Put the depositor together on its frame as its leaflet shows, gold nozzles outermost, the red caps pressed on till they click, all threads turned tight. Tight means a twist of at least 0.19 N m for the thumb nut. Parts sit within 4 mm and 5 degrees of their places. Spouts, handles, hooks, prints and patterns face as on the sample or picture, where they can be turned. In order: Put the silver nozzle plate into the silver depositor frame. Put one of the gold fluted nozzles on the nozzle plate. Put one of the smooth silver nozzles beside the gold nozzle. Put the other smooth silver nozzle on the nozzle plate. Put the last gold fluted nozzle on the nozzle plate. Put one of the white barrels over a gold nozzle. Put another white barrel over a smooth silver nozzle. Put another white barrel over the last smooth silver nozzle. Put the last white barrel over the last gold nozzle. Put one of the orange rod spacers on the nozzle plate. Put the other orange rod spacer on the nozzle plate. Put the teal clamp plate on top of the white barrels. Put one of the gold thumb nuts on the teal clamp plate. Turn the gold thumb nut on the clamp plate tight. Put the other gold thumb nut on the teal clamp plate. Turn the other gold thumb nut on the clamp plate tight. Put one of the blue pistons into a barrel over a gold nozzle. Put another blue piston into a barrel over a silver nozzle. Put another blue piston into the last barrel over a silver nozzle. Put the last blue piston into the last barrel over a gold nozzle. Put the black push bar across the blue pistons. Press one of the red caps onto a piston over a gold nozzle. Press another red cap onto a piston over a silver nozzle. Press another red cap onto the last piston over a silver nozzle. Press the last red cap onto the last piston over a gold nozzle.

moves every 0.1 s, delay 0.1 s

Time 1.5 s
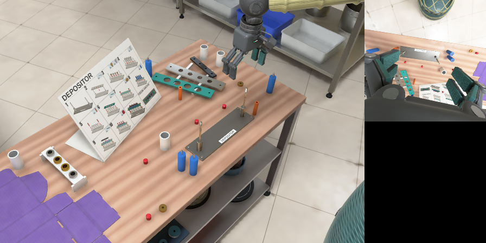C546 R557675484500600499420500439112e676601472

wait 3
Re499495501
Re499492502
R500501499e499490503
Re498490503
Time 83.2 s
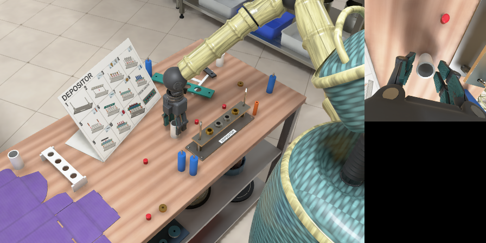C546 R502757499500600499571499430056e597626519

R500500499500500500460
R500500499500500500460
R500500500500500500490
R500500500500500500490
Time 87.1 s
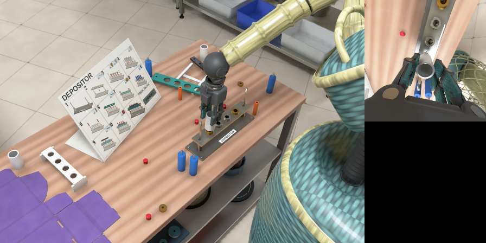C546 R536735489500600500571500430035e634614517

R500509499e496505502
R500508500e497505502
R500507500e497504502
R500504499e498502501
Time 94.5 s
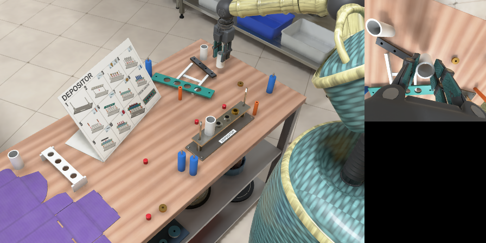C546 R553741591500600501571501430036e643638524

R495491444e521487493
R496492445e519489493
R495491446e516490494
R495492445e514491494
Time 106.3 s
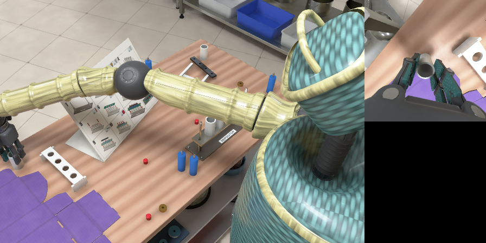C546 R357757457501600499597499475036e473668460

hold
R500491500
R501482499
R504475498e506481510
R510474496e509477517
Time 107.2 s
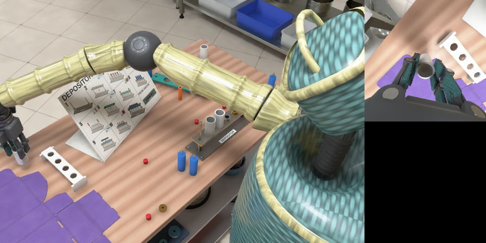C546 R371742451499600500597501477036e484646476

R549484485499498499500
R550486486499498499500e528467527
R551485487499498499500e528471525
R552485490500498499500e529472523
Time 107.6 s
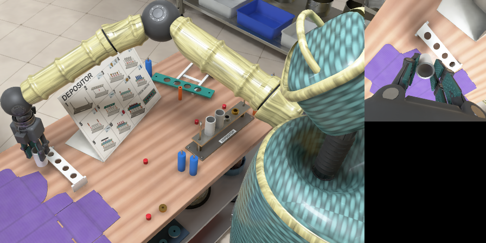C546 R393735445499600500598501480036e496630488

R552486492500498499500e530474522
R552486494e530476520
R552486495499498498500e531477520
R553486497e533479520
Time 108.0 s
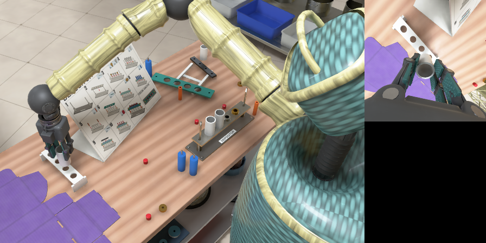C546 R415729442499600500598501482036e510619497

R553486500500498499500e535480520
R552487502500498499500e536483520
R552486504500498499500e537484520
R552487506500498499500e539486520
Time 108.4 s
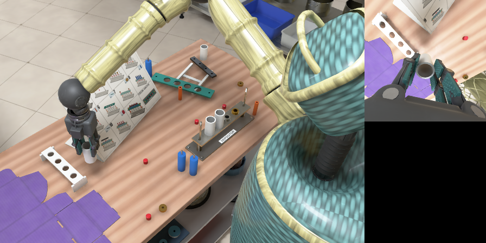C546 R438723442499600500599501485036e526611505

R551487508500498499500e541489520
R551487510500498499500e543492520
R548488511500498499500e543494520
R543490511e540496518
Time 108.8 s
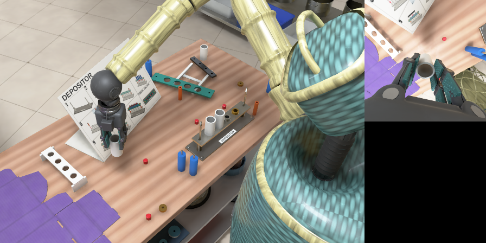C546 R460718446499600500599501488036e545607514

R533494509500499499500e530499513
R521496506e521500509
R509498503
R503500501
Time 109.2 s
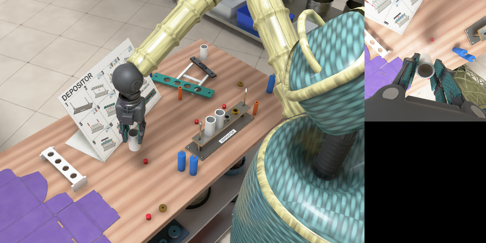C546 R471716449500600500599500489036e555606518

hold
hold
hold
B501500494
B502500483
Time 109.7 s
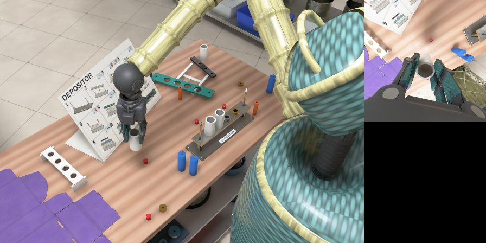C546 R471716449500600500599500489036e556606518

B504500470
R501499501 B505500459
B506500449
R501500500 B508500440
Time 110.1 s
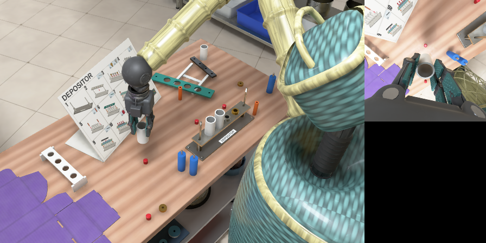C546 R479716462500600500598500479036e574606522

R501500500 B509500433
B509499428
B509499424
B509499423
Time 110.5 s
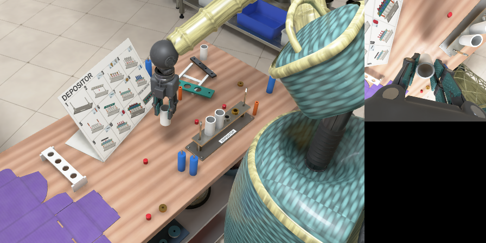C546 R501716484500600500591500459036e608607523

B509499425
B509499427
B508499432
B507499439
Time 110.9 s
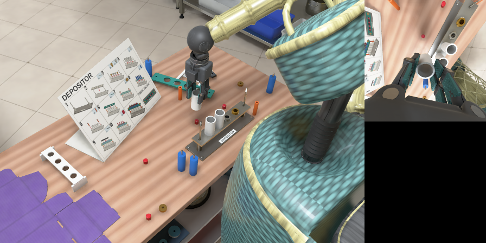C546 R529716502500600500580500439036e641607517

B506499448
R499499499 B505500458
B504500469
B502500480
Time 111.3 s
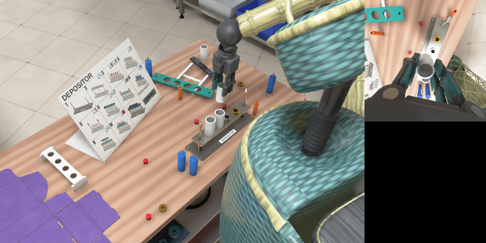C546 R549716511500600500570500428036e660606510

R498500499
hold
hold
R499499500
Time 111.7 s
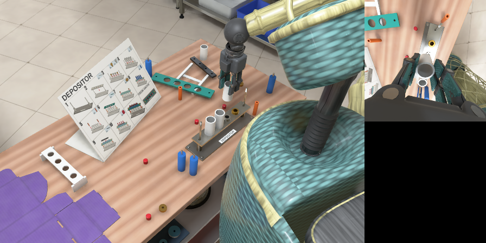C546 R552716511500600500568500427036e661606509

hold
hold
hold
R500496499
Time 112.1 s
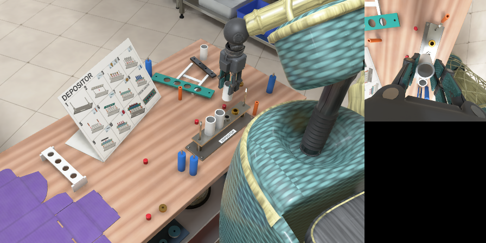C546 R552716511500600500568500427036e661606509

R501495498
R502504496500499500500
R503517494500498500500
R503527494500497500500
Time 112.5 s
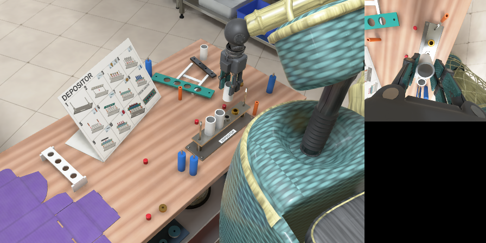C546 R553718510500600500569500428036e661607509

R503531493e494512509
R503525494500498500500e495511508
R502517496e496508506
R500507499
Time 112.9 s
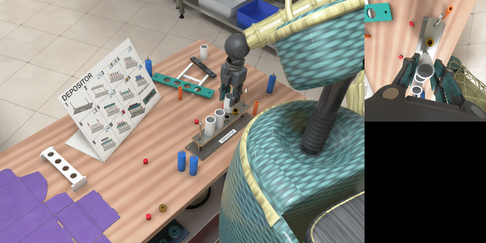C546 R554729508500600500571500430036e658611512

R500502499
hold
hold
R499506500
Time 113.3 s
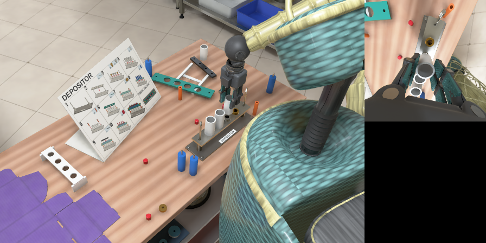C546 R554730507500600500571500430036e658611513

R499512499500500499500
R499515499
R499515499
R500512499
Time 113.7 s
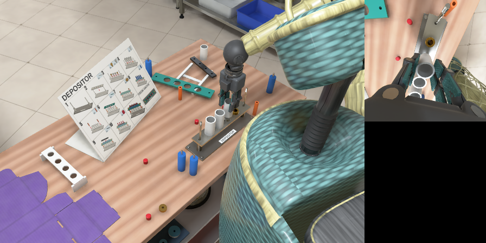C546 R554736507501600500571499430036e655613515

R500509500e498505503
R500508500e498506503
R500507500e498505503
R499504499e499503502
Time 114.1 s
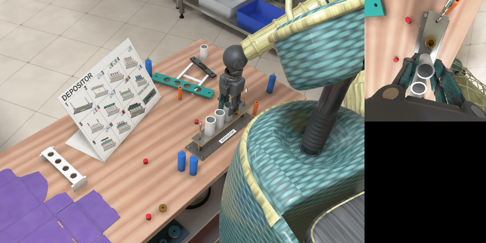C546 R554740507501600500571499430036e654615516

R499501499
hold
hold
R500500500500500500516
hold
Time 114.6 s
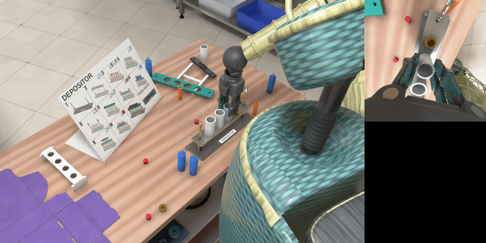C546 R554740507501600500571499430037e654615516

hold
hold
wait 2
R500491499
R500481500500500500504
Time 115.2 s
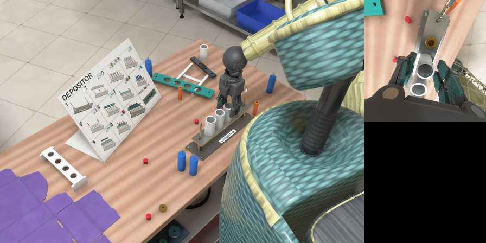C546 R554740507501600500571499430052e654615516

R499476505
R497476514e509494494
R495483530e505501499
R493492544e500506503
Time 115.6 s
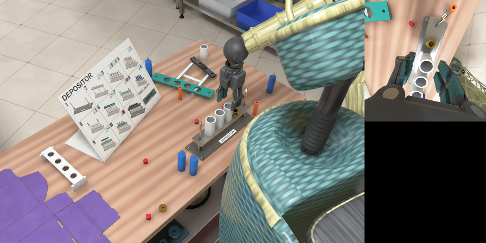C546 R553730512501600500571500430056e658612513

R491499552e495509506
R491502554e491511508
R491504554e489512509
R491505554e487514510
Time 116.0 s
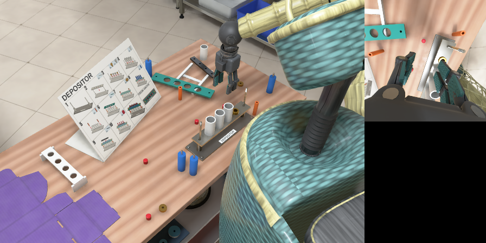C546 R550729534501600499571499430056e654617517

R491507554e485514510
R491507554e483514510
R491508554e482515510
R491508554e479517511
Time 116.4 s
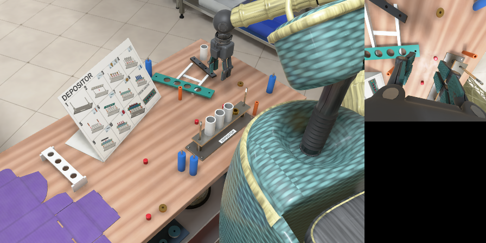C546 R546732558501600499571499430056e647623521

R491509554e478518511
R491509554e476518510
R490509554e473520510
R490509553e473522509
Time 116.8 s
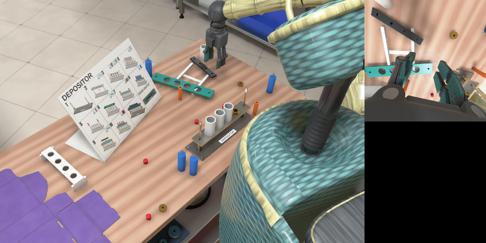C546 R543736582500600499571499430056e637632526

R491509554e470524509
R491509554e467526508
R491509554e464529507
R490509553e460532505
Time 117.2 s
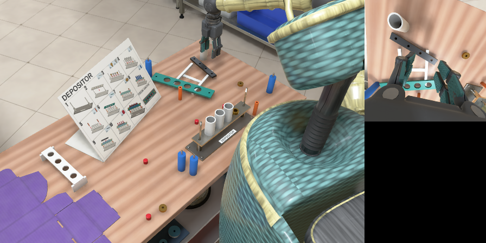C546 R539740605500600499571499430056e622644530

R490509551e456535503
R491509546
R494507534
R495506522
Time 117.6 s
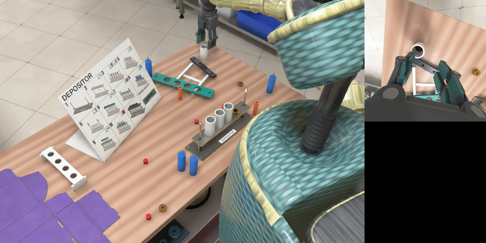C546 R536744626500600499572499430056e603659531

R497502511
hold
hold
hold
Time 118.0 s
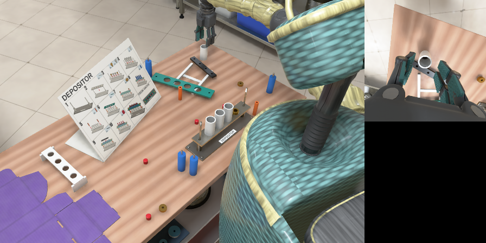C546 R535745630500600500572500430056e598662531

R499507500
R499516500
R499523500
R500524500
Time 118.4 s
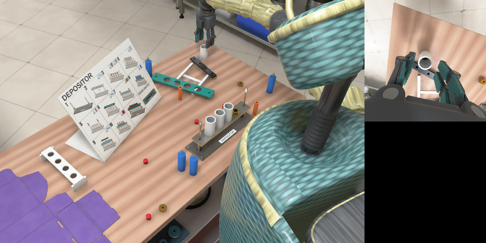C546 R535750630500600500572500430056e597666530

R500519500
R500512499
R499505500501500501500
hold
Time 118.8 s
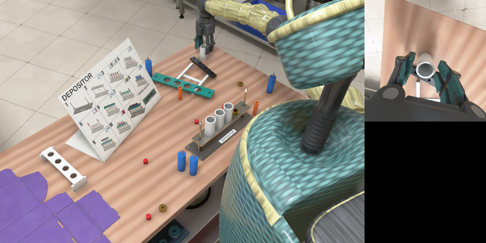C546 R535757630500600500571500430056e596669530

hold
R500499499500500500460
R500499499500500500460
R500499499500500500460
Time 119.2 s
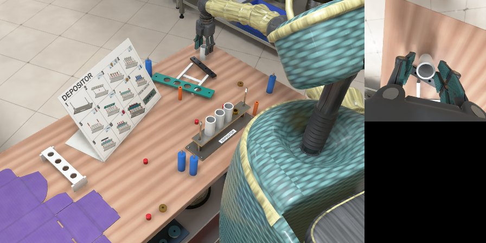C546 R535757630499600500571501430046e597669530

R500499500500500500464
hold
hold
hold
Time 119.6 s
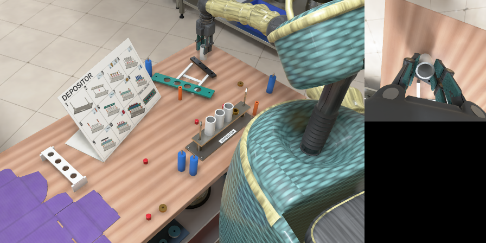C546 R535757630499600500571501430035e596669530

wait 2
R500491499
R500481499
R501474495
R502475489e521477502
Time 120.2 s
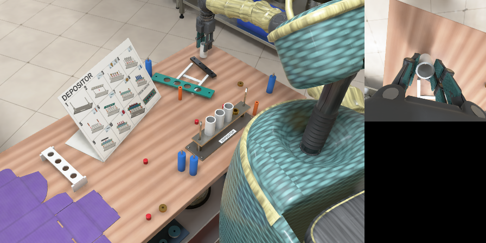C546 R535751630499600501571501430035e599664531

R506477478e536469503
R510482465
R512483455
R512484449
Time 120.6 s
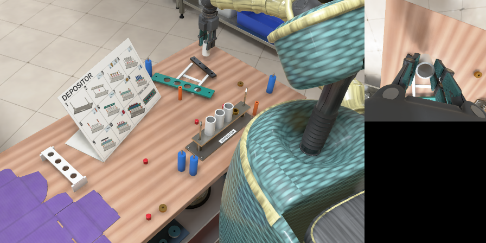C546 R539742616499600502571502430035e617648531

R512485447e544467493
R513486447e542473492
R514486447e538475491
R513486447e533476490
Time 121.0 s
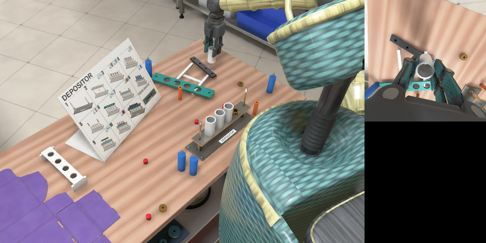C546 R544736594499600502571502430035e636634527

R513487446e531478489
R513487447e530480488
R513487447e529481487
R513487447e527483487
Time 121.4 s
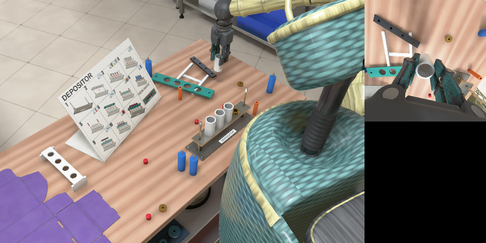C546 R550730570499600501571502430035e650624521

R513487447e526484487
R513487447e525486487
R513488447e523487487
R513489448e522488487
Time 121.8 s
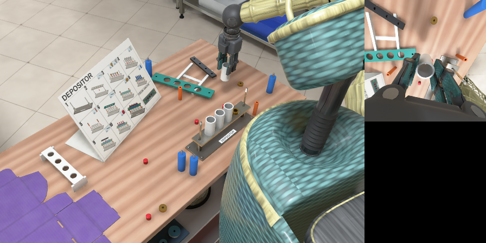C546 R556725547499600501572501430035e662618515

R513491447e521490487
R513494447e518491488
R512502450e514495491
R511512456e508499496
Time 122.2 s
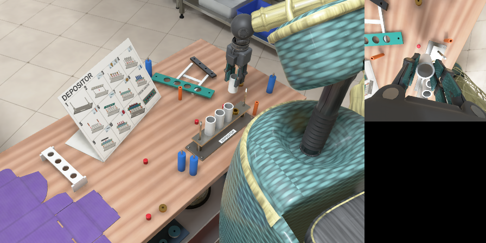C546 R561722525499600501571501430035e670614509

R507518471e502503501
R503518486e498505504
R501512495e497504503
Re499502501
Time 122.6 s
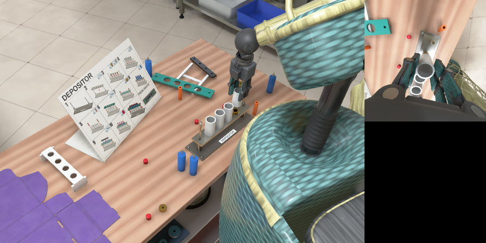C546 R563730517500600500571500430035e670615510

hold
hold
R499507500
R499513500501500499500
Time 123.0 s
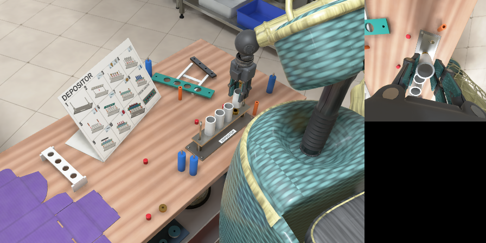C546 R563730516500600500571500430035e669616510

R499516500
R499515500500500500500
R500513500e498509505
R500509500
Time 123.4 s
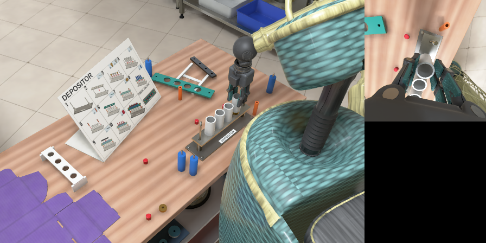C546 R563737517500600501571500430035e666618513

R500508499
R500507499
R500504499
hold
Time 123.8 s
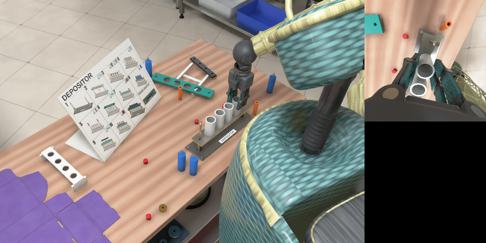C546 R563740517500600501571500430035e666619514

hold
R499500500500500500517
hold
hold
